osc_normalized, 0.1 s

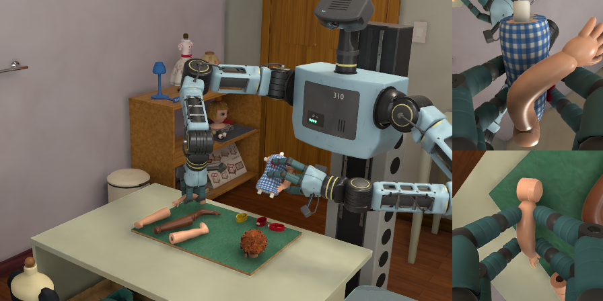R 444 -236 49, -18 -38 -91, 40 82 -42, 8, tips 19 -12 129, 19 12 130, -19 13 130, -19 -12 131. L 397 54 200, 30 -95 6, 66 26 71, 29, tips 19 22 130, 19 -22 131, -19 -21 131, -19 26 130. Base. Camera 1448 972 733, -65 -69 -32, -73 68 2

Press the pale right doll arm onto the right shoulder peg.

[-0.010, -0.001, 0.004, 0.100, -0.051, 0.000, 1.00, 0.000, 0.000, 0.000, 0.000, 0.000, 0.000, 0.000, 0.000, 0.000, 0.000, 0.000, 0.000, 0.000, 0.000, 0.000, 0.000, 0.000, 0.000, 0.75, 0.000, 0.000, 0.000, 0.000, 0.000, 0.000, 0.000, 0.000, 0.000, 0.000, 0.000, 0.000, 0.000, 0.000, 0.000]
